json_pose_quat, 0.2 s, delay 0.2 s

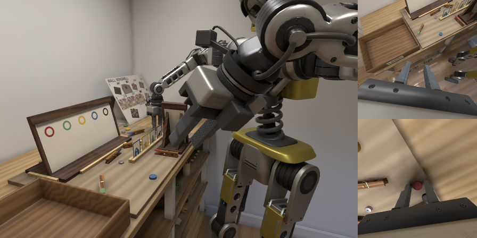R 217 -531 32, -1 0 -100, -90 -44 0, 34. L 465 243 275, 26 -56 -78, -96 -12 -24, 34. Base. Camera 632 541 406, -44 -86 -27, -89 45 2
{"right": {"position": [0.217, -0.531, 0.032], "rotation": [0.001, 0.849, -0.529, -0.002], "gripper": 0.034}, "left": {"position": [0.465, 0.243, 0.275], "rotation": [0.119, 0.683, -0.653, 0.306], "gripper": 0.034}, "base": [0.000, 0.000, 0.000]}

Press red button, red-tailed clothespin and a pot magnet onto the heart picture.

{"right": {"position": [0.217, -0.531, 0.034], "gripper": 0.000}, "left": {"rotation": [0.118, 0.682, -0.653, 0.306]}}
